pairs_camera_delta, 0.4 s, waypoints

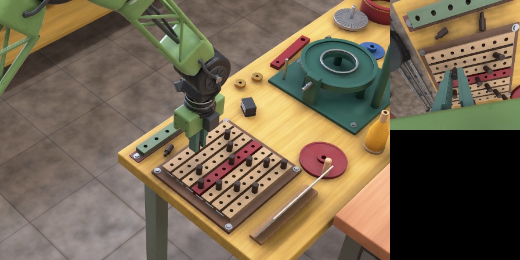R 5 41 1467, -3 70 71, 69 -50 52, 13. Camera 1134, 4 -70 -71

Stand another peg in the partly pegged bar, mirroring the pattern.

position x=+0 y=+5 z=+6 rotation rx=+0.0 ry=+0.1 rz=-0.1 grip=-13
